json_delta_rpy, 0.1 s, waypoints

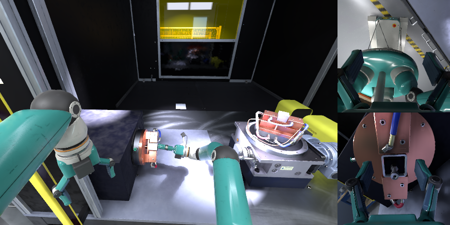R 608 -437 162, 78 62 10, 48 -50 -72, 70. L 435 -64 373, 0 0 -100, 0 -100 0, 96. Camera 128 -61 725, 64 -59 -49, -68 -74 0

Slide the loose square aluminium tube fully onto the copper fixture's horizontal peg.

{"right": {"position": {"x": -40.6, "y": -40.0, "z": 13.4}, "rotation": {"roll": 0.1, "pitch": 0.1, "yaw": 0.2}}, "left": {"position": {"x": -0.6, "y": 0.0, "z": 0.0}, "rotation": {"roll": 0.0, "pitch": -0.1, "yaw": 0.0}}}
